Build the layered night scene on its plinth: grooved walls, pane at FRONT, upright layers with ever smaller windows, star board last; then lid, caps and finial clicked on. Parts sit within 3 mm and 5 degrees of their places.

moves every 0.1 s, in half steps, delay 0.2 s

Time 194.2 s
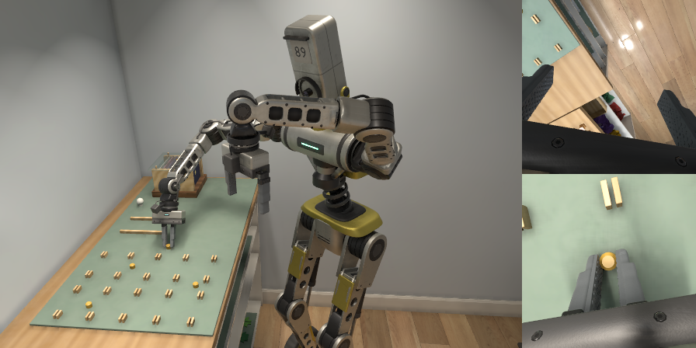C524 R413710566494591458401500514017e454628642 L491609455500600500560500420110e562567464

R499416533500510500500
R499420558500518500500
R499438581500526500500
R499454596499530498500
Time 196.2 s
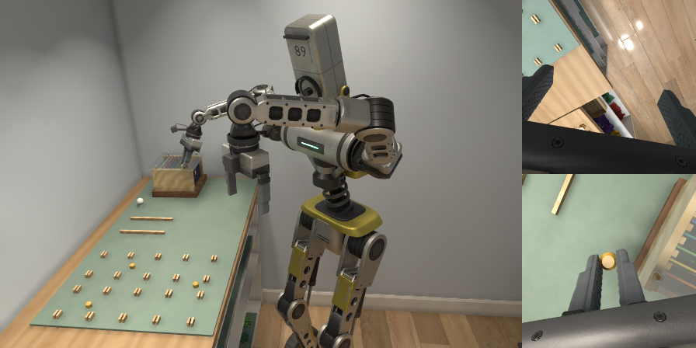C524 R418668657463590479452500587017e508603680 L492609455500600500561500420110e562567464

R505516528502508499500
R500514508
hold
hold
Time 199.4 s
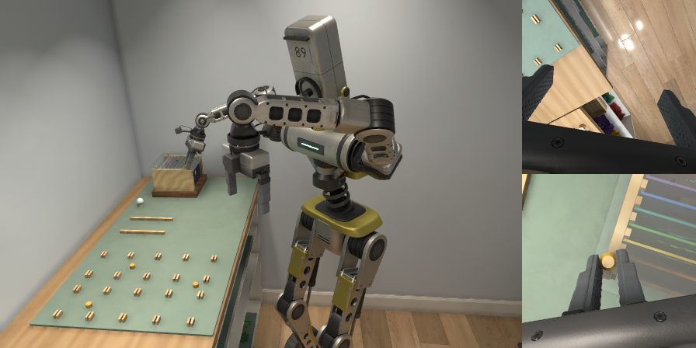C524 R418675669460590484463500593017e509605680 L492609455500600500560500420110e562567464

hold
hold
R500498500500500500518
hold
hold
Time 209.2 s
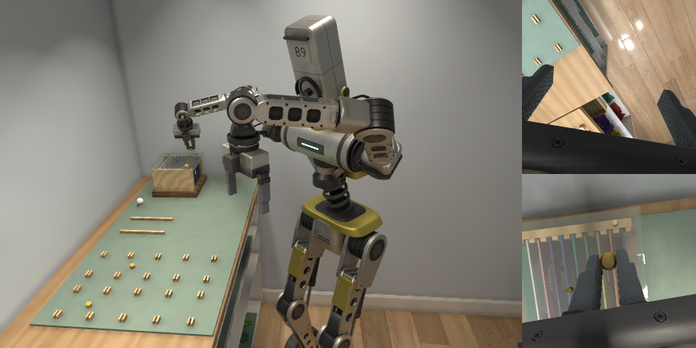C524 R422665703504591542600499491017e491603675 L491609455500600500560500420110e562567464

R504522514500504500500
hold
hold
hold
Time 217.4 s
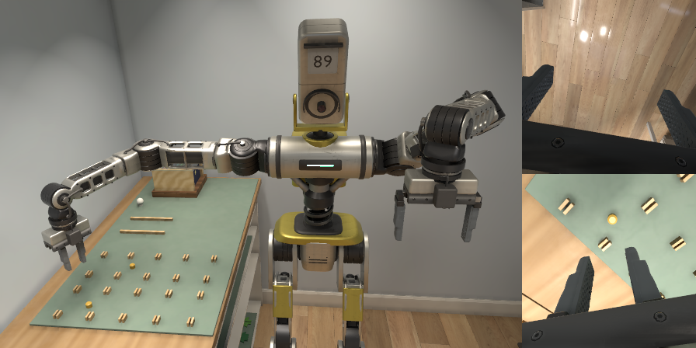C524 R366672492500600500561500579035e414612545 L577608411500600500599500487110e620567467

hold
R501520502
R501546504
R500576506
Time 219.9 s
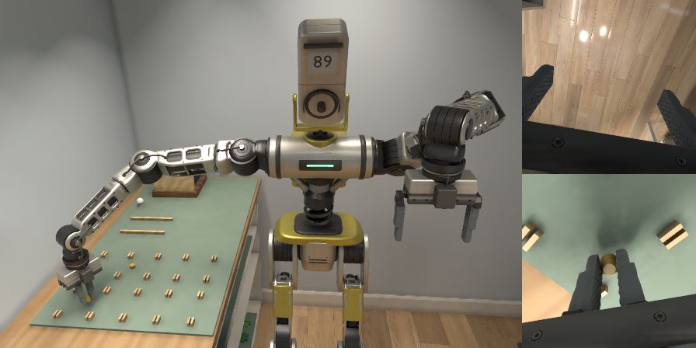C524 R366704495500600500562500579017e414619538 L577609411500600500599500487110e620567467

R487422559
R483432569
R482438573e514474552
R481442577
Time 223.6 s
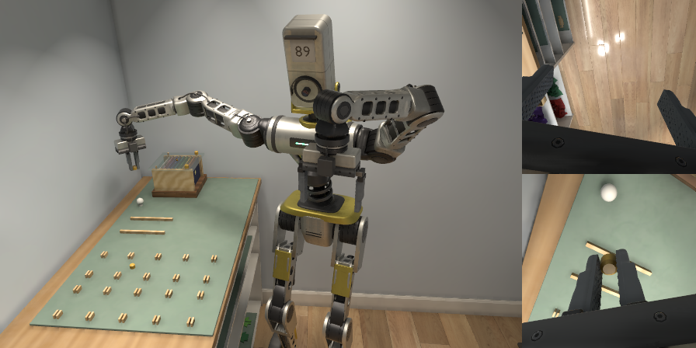C524 R374663649500600500587500550017e446599651 L530609448500600500587500450110e591567484

B500500458
R499500498 L502500499 B500500471
R499500496 L504500499 B500500486
R499500496 L503500497
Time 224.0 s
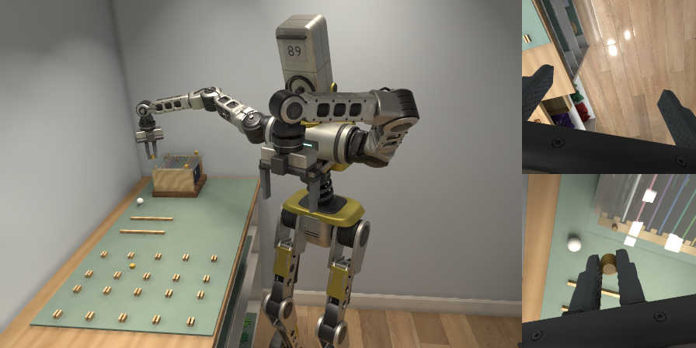C524 R384663671500600500592500539017e454599663 L513609451500600500580500440110e579567480

hold
hold
hold
R498518501
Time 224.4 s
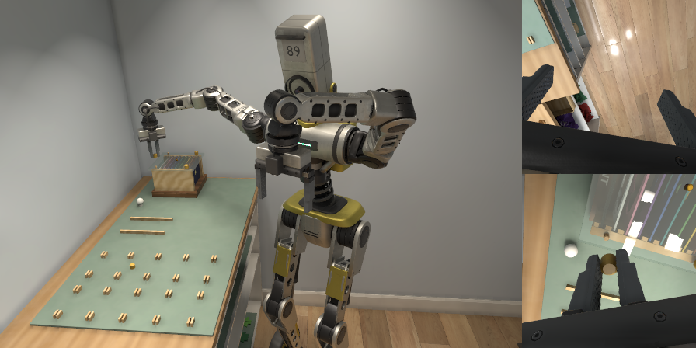C524 R385663672500600500593500537017e456599665 L512609452500600500579500439110e577567479

R496534501
R497538503
R499530502
R501516502
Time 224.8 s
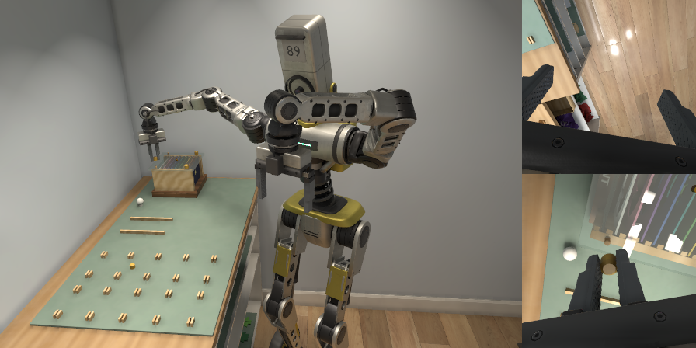C524 R384668672500600500593500538017e455601665 L512609452500600500579500439110e577567479

R500506500
hold
hold
R497508505502500499500
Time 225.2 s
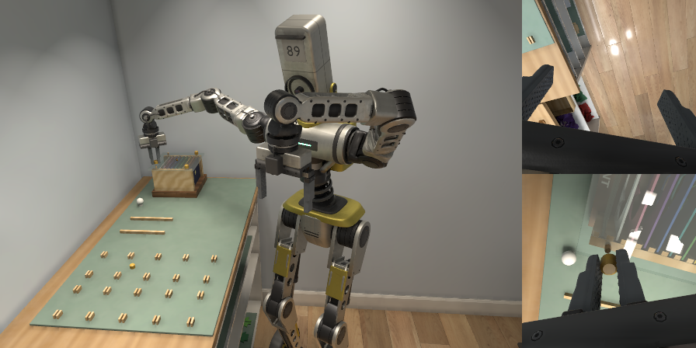C524 R384671673500600500593500537017e455602664 L512609452500600500579500439110e577567479

R496514509502500501500
R495516505
R499510502
R500508500
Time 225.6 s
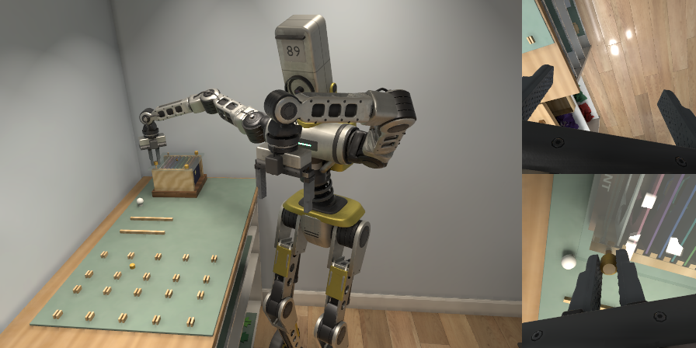C524 R384673674499600501593500537017e454602664 L512609452500600500579500439110e577567479

R500506500
R500508500
R500506500
R500504500
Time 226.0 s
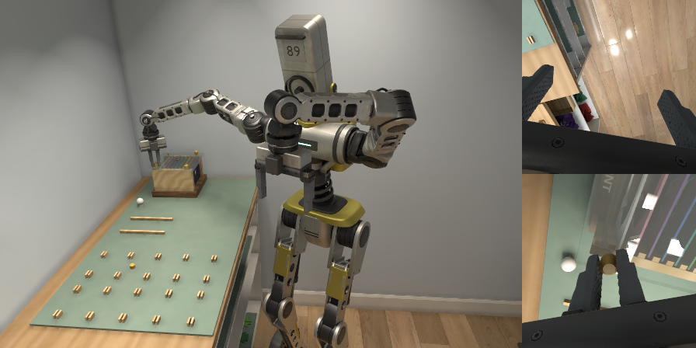C524 R384675674499600501593500537017e453603664 L512609452500600500579500439110e577567479

hold
hold
hold
R500504500
R500510500
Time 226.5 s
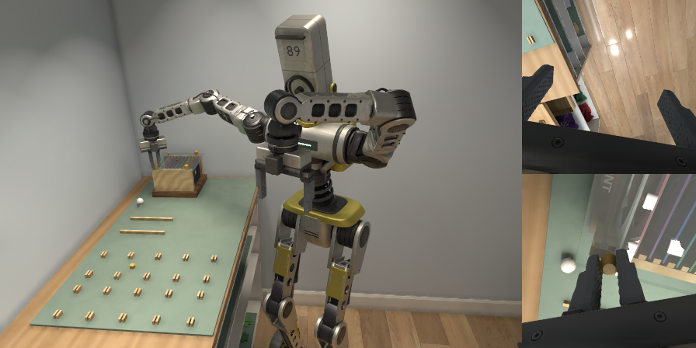C524 R384676674499600501593500537017e453603664 L512609452500600500579500439110e577567479

R500514500
R500518500
R500518500
hold
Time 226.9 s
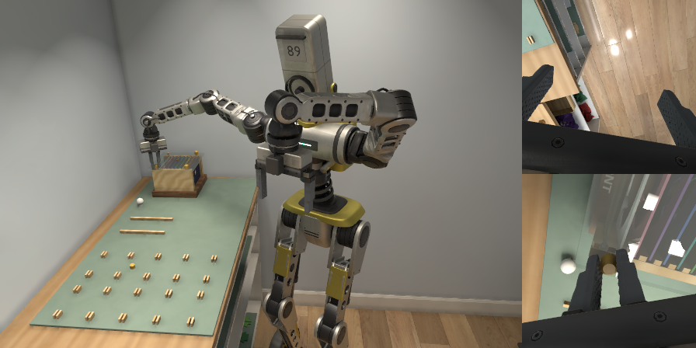C524 R384676674499600501593501537017e453603663 L512609451500600500579500439110e577567479

R500512500
R500508500
hold
hold
R500502500
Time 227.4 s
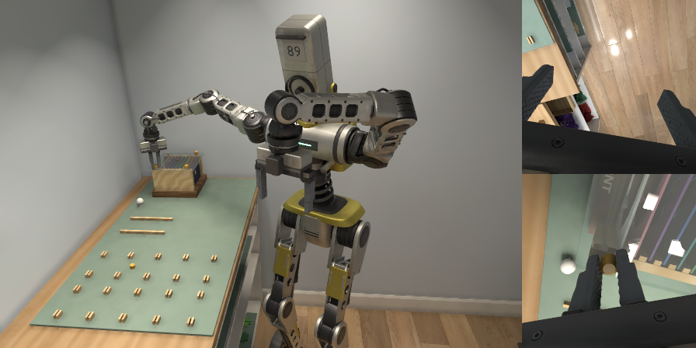C524 R384676674499600501593501537017e453603663 L512609451500600500579500439110e577567479

R500498500
R500496500
hold
hold
R500498500500500500517
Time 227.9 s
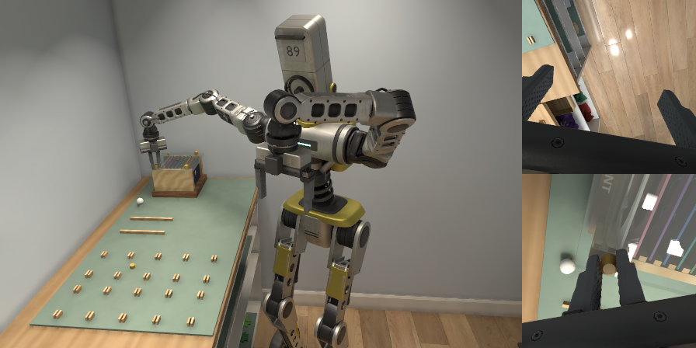C524 R384676674500600501593500537017e453603663 L512609452500600500579500439110e577567479

hold
hold
R500500500
R500488500
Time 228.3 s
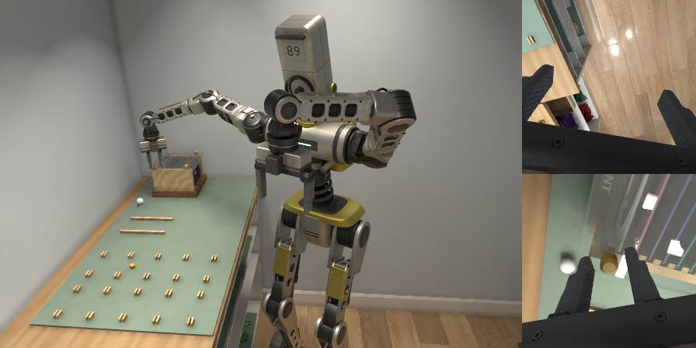C524 R384676674499600501593500537034e453603663 L512609452500600500579500439110e577567479

R500468500
R501458481502498501500
R502460446505494503500e517486510
R503476417505490505500e515488508
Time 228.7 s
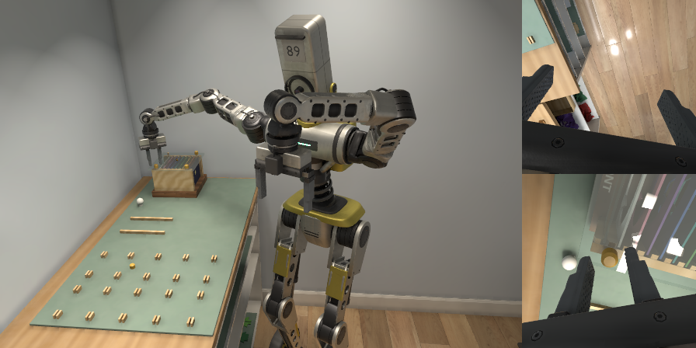C524 R384672674499600501593500538034e454602664 L512609452500600500579500439110e577567479

R501498402505490505500
R503518396507488504500
R502528392508488506500
R503530394508488506500
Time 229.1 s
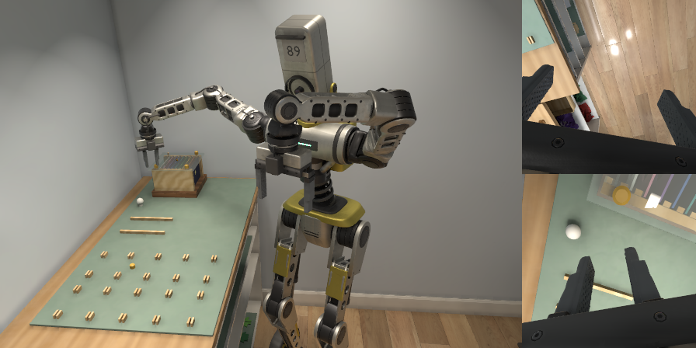C524 R384668656496600506590501544034e456599665 L512609452500600500579500439110e577567479

R503532396508488506500
R501532396505488505500
R501530394505490505500
R503530394508490506500
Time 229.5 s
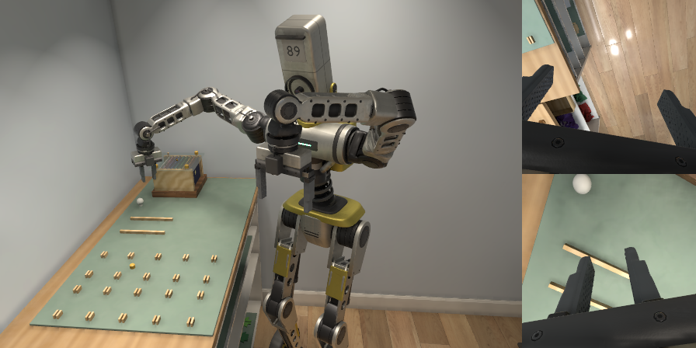C524 R385675633491599511585502552034e451600661 L512609452500600500579500439110e577567479

R503530396508488506500
R503530396506488507500
R501530396508488506500
R501530396508488506500
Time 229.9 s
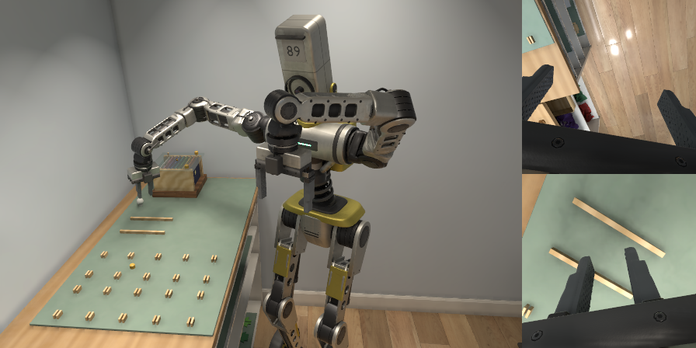C524 R385681610485598516581503559034e442607654 L512609452500600500579500439110e577567479

R501530396507488504500
R503528396507488504500e465554424
R503528394506488507500e470550417
R501528394506488507500e474544410
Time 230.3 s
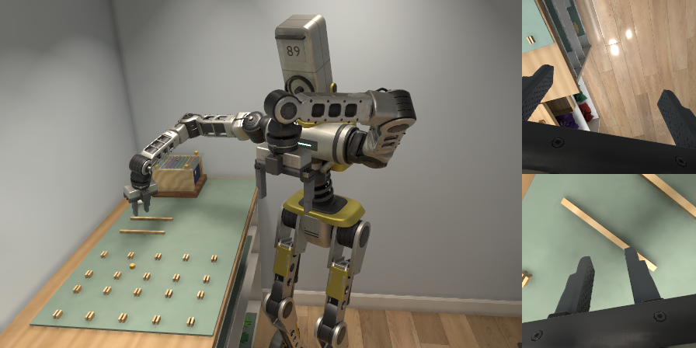C524 R386688588480596520575502566034e433620640 L512609452500600500579500439110e577567479

R503530396508490506500
R503530396508490506500
R503530394508488506500
R502528400508488506500
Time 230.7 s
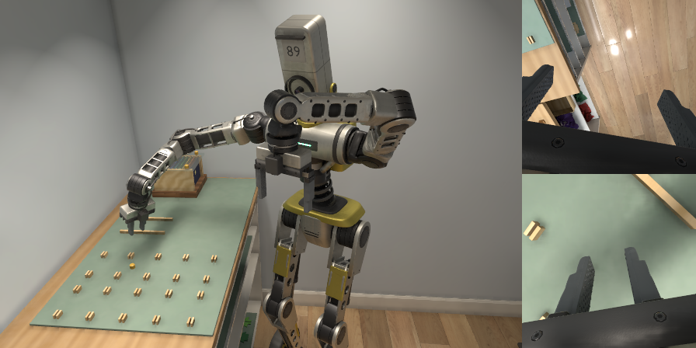C524 R386694565474594523569501572034e427630621 L512609452500600500579500439110e577567479

R503524410506490507500
R502520429503492505500
R501514450503494503500
R499508471502496501500
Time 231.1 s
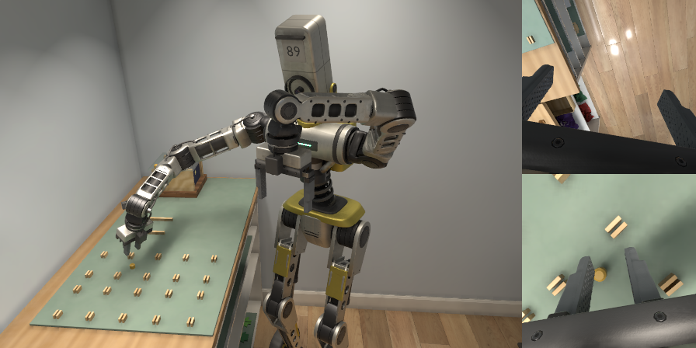C524 R387700543468591526563500578034e428637596 L512609452500600500579500439110e577567479

hold
R499500498
hold
hold
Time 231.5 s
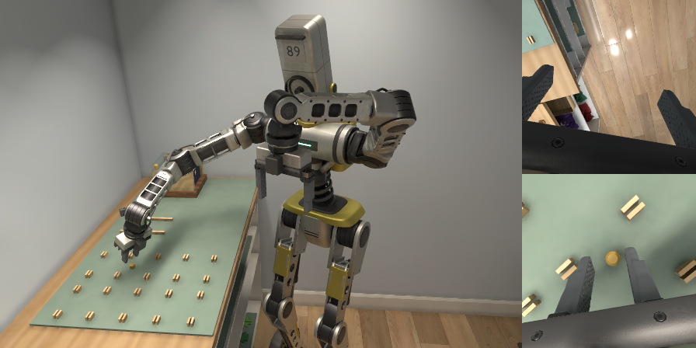C524 R387701539467591527562499579034e429638591 L512609452500600500579500439110e577567479

R501512502
R502524501
R502532501
R500534500
R500530500
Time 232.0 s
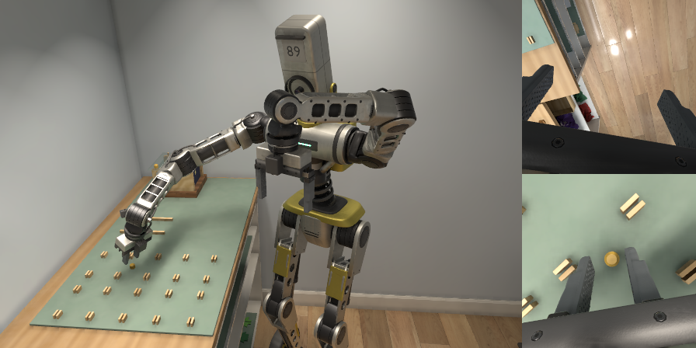C524 R387703539467591526562500579034e430639591 L512609452500600500579500439110e577567479

R500522500
R500512500
hold
hold
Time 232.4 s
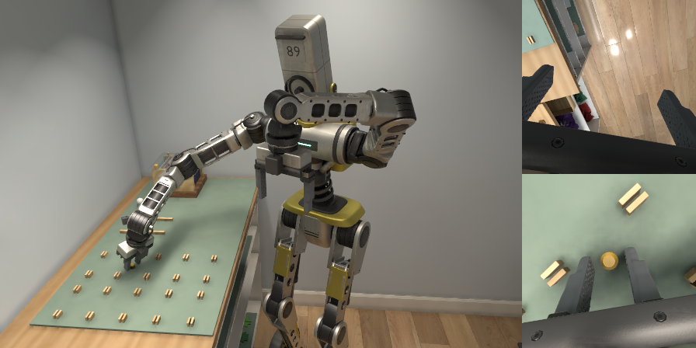C524 R387710539467591526562500579034e431641590 L512609452500600500579500439110e577567479

R500500500498500501466
hold
hold
hold
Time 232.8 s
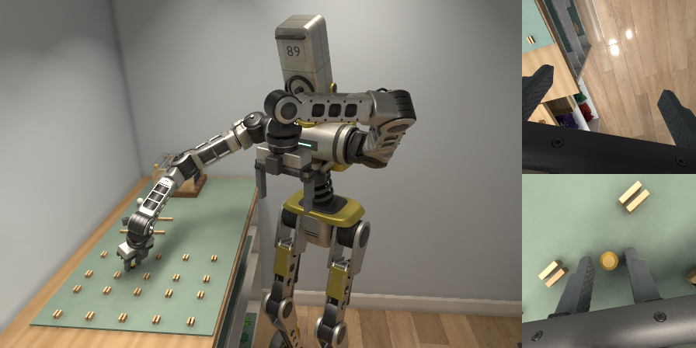C524 R387710539467591526562500579023e431642590 L512609452500600500579500439110e577567479

R500496500
R500480500
R501458504
R500436523500504500500
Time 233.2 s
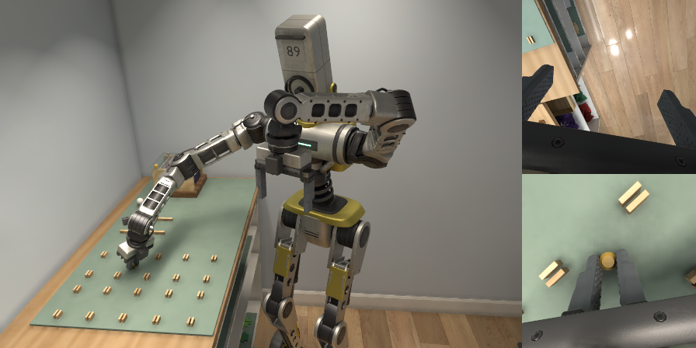C524 R387710540467591526562500579017e431642590 L512609452500600500579500439110e577567479

R500422546502508499500
R500428570502512499500
R501444589499514498500
R502462601499518498500
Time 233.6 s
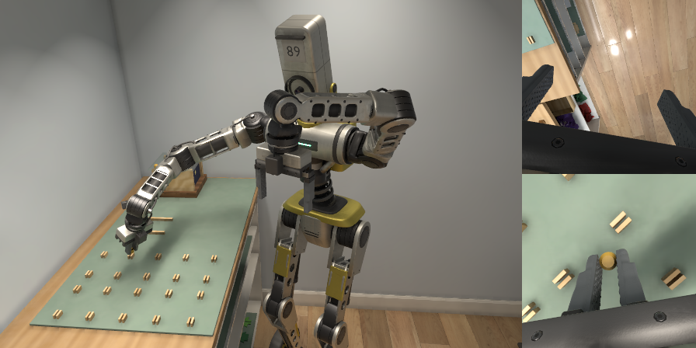C524 R387695546467591527564500576017e428636597 L512609452500600500579500439110e577567479

R501472605502520499500
R502478607502518499500
R502480607500518500500
R500480608500520500500
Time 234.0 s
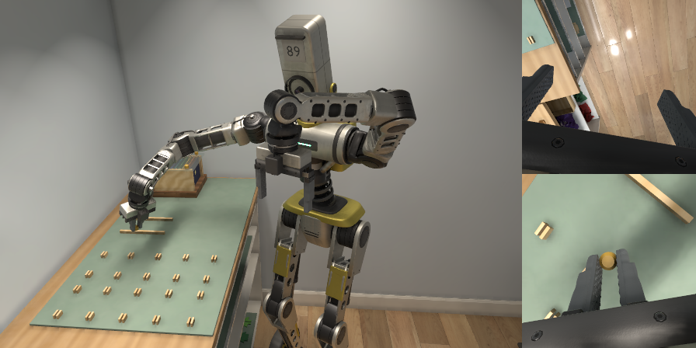C524 R387687568471591531574500567017e427631616 L512609452500600500579500439110e577567479

R501480605502520499500
R501480605502518499500
R501480605500518500500
R502480607499518498500
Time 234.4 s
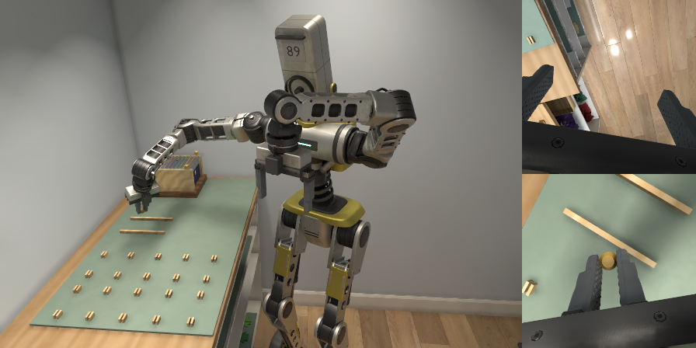C524 R388683591476591535583500556017e430623634 L512609452500600500579500439110e577567479

R502480607499518498500
R502480607500520500500
R502480607500520500500
R499480606502518499500e543462544
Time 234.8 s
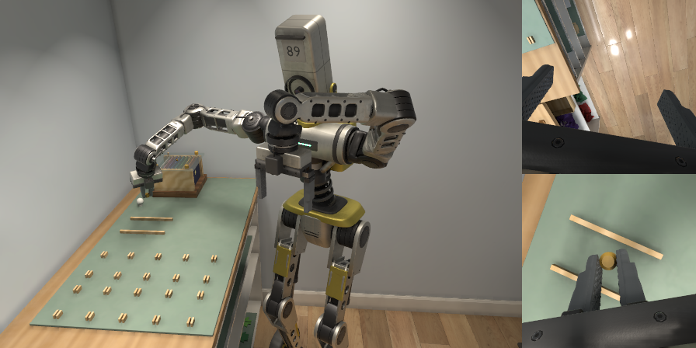C524 R388679614481591537589500545017e438613649 L512609452500600500579500439110e577567479

R499480606502518499500
R501480605500518500500
R502478607500518500500
R502478607500518500500
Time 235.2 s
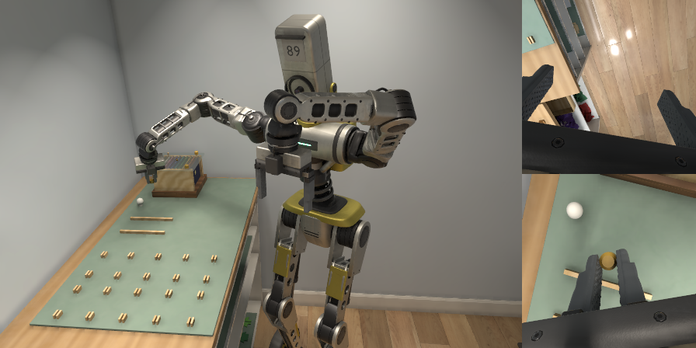C524 R388674637487591540595500532017e447604658 L512609452500600500579500439110e577567479

R502480607500520500500
R501480605502520499500e529486517
R501480605502518499500e524492514
R501480605500518500500e520494511
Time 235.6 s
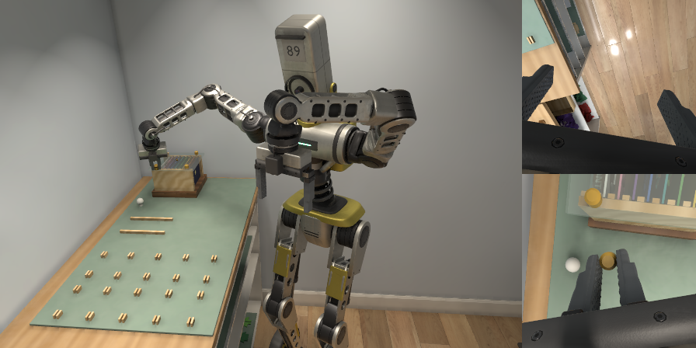C524 R388670660493591541598500518017e455597663 L512609452500600500579500439110e577567479

R501478605501518502500e515496508
R501480605501518502500e508502506
R501482605500518500500
R501486605502518499500
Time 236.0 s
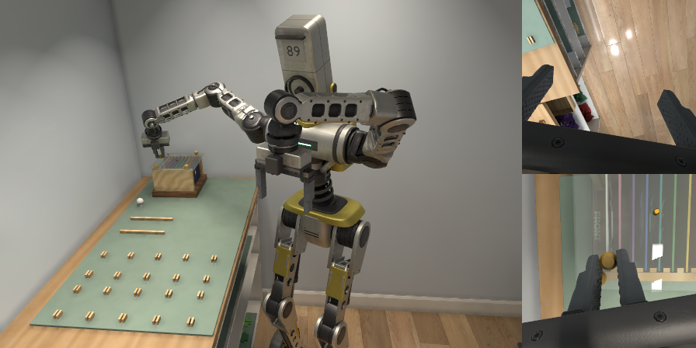C524 R389665682498591542600500505017e459596666 L512609452500600500579500439110e577567479

R503494603502518499500
R501508591500516500500
R501522574500512500500
R499528544502508501500
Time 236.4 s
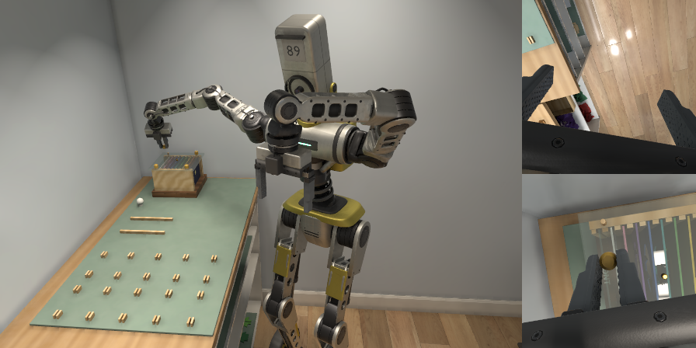C524 R389663705504591542600500491017e457599665 L512609452500600500579500439110e578567479

R498528517
R499518504
hold
hold
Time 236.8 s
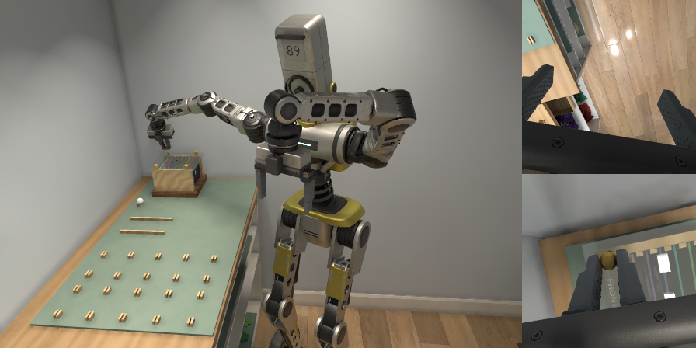C524 R389669713506591542599500486017e451604662 L512609452500600500579500439110e578567479

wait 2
R502510506499500498500
R503518510499500496500
R500518508
R501512502
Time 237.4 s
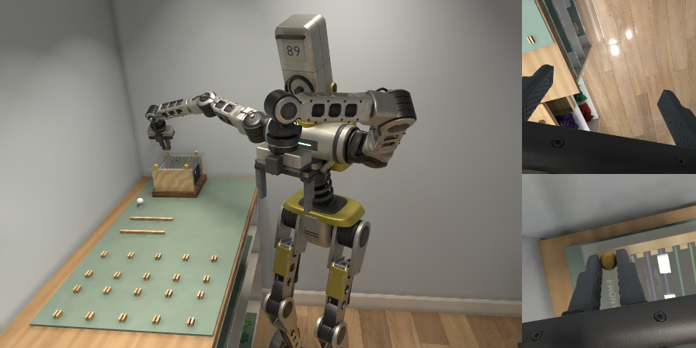C524 R390670713506591542599500486017e451605662 L512609452500600500579500439110e577567479

R500508500
R500506500
R500506500
R500506500
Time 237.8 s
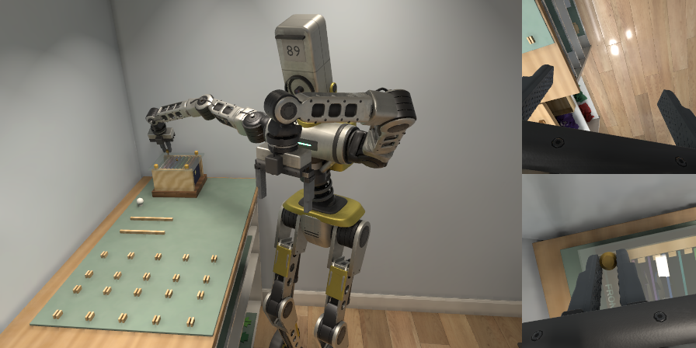C524 R390673714507591542599499486017e449607661 L512609452500600500579500439110e577567479

hold
R500502500
hold
hold
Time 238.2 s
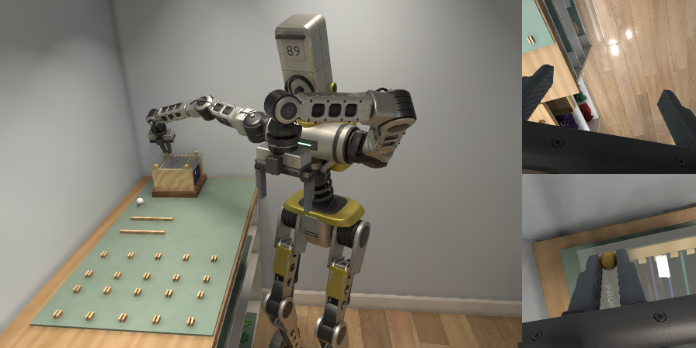C524 R390674714507591542599499486017e449608660 L512609452500600500579500439110e577567479

R500504500
R500510500
R500514500
R499516498
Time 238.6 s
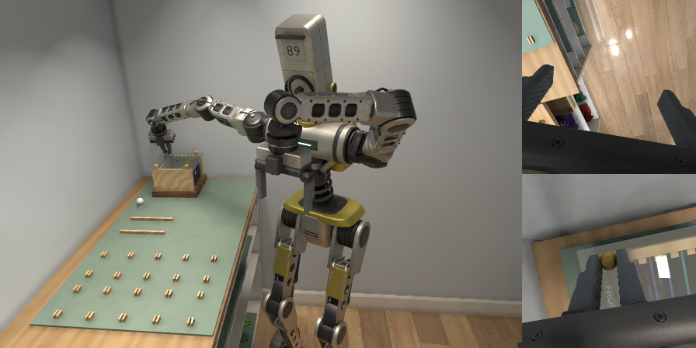C524 R390675714507591542599499486017e449608660 L512609452500600500579500439110e577567479

R499518498
hold
R499510498
R499506498
R501504498
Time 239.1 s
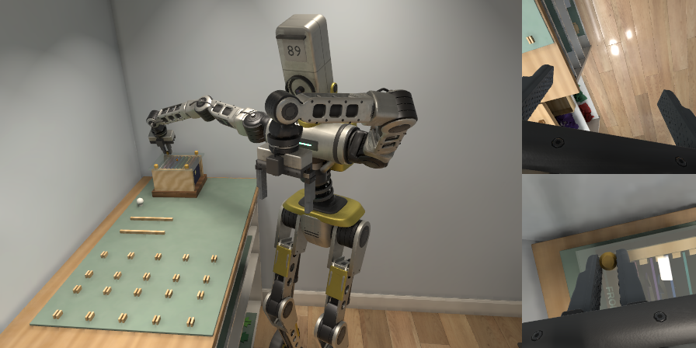C524 R390675715506590543599500486017e448609660 L512609451500600500579500439110e578567479

hold
hold
R500500500
R499498498
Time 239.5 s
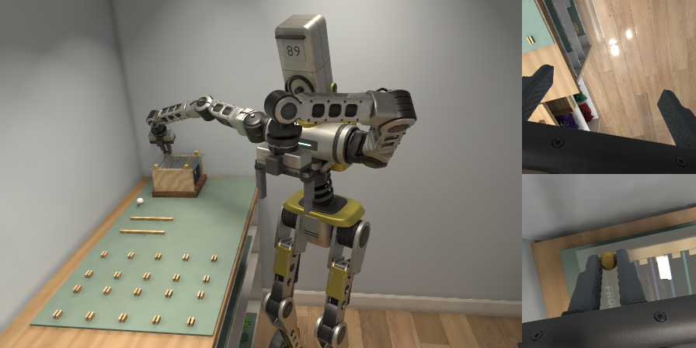C524 R389675715507590542599499486017e449608660 L512609452500600500579500439110e577567479

hold
hold
hold
R502498499500500500517
hold
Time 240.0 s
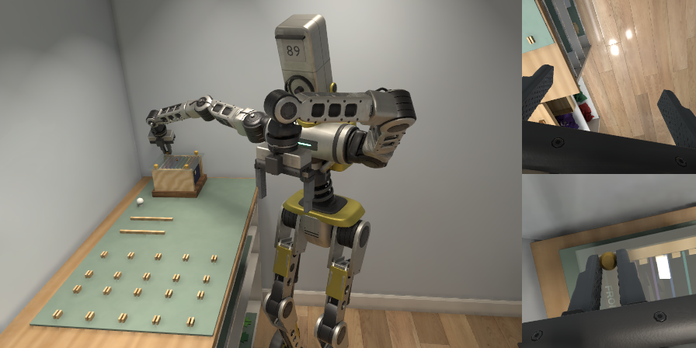C524 R389675714507591542599499486017e448608660 L512609452500600500579500439110e577567479

hold
R500500500
R500488500
R500468500
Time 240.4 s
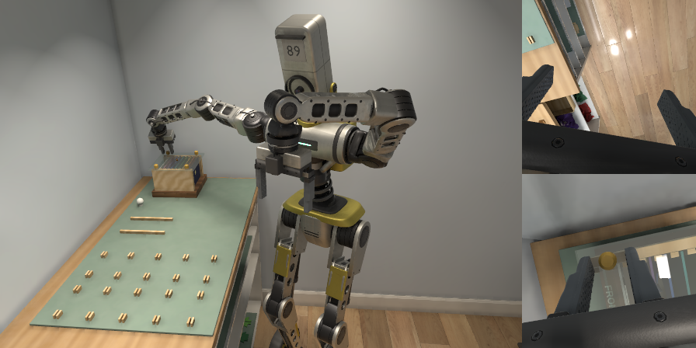C524 R390675714507591542599499486034e449608660 L512609452500600500579500439110e577567479

R498444494
R493420483498496501500e518474512
R485420460496490499500
R473444431492484500500
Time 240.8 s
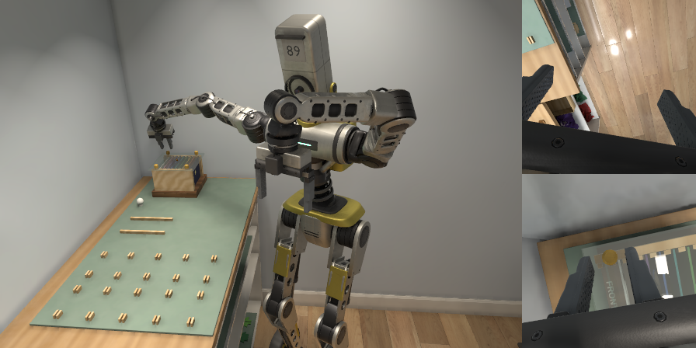C524 R389666713507591542599499487034e450605661 L512609452500600500579500439110e577567479

R465478408489478499516
R462510398489476499500
R462530398489476499500
R462538398489476499500
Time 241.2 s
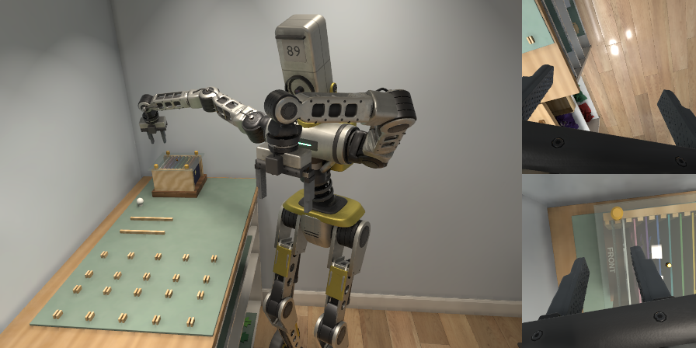C524 R383657698502593537600498500050e453600662 L512609452500600500579500439110e577567479

R462540398489476499500
R463542400489476499500
R464546404490478501500
R467554407490478501500
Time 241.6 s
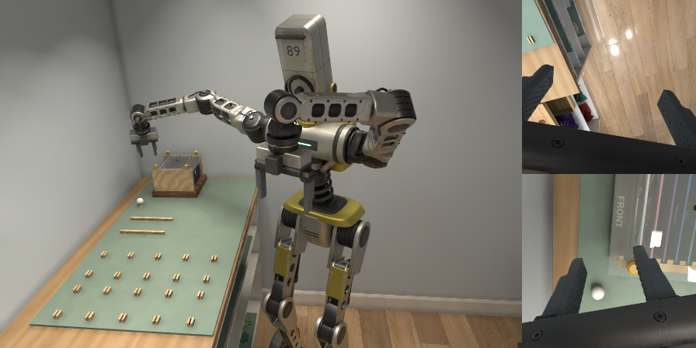C524 R375665676497596529598497518050e449602660 L512609452500600500579500439110e577567479

R470568417490480501500
R475582430491484498500
R480586449494488500500
R487584468496492501500
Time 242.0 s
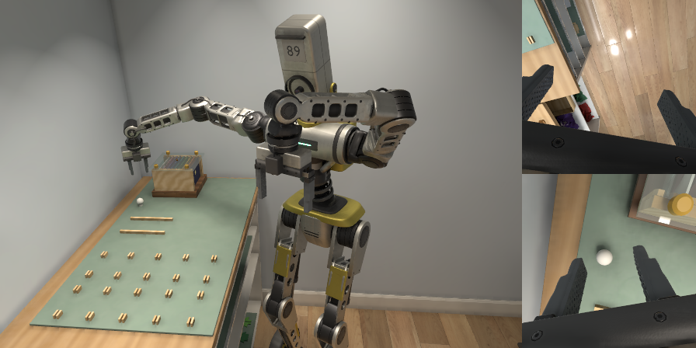C524 R369678657493597522594499533050e443607655 L512609452500600500579500439110e577567479

R496572486
R499552496
R500530500
hold
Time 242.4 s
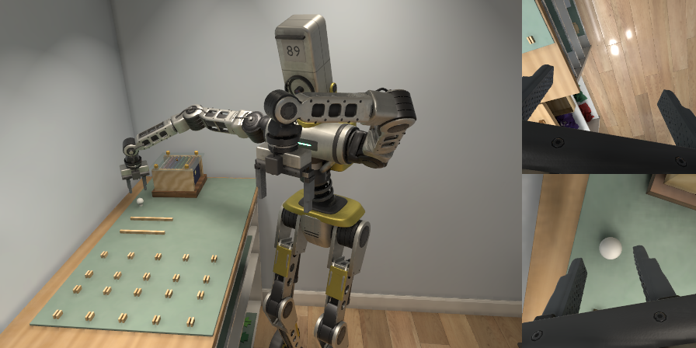C524 R366694651493598519593500537050e438614648 L512609452500600500579500439110e577567479

hold
hold
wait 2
R499500498
hold
